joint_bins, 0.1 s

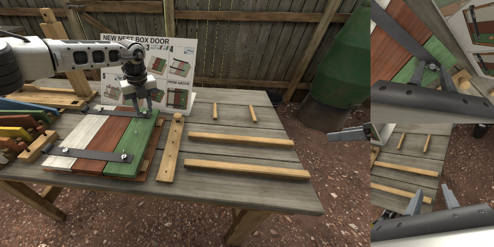R joints 31 73 -20 120 -100 70 6, 459 -295 161, 53 31 -79, 50 -86 -1, 44. L joints 98 37 -110 68 -79 78 66, 557 269 72, 1 0 -100, 61 -80 1, 34. Torso joints 315. Base. Head 12 42. Camera 121 17 435, 73 16 -67, 21 -98 0

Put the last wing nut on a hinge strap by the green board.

128 128 128 128 128 128 128 103 127 128 130 128 125 129 88 0 128 128 128 128 128 128
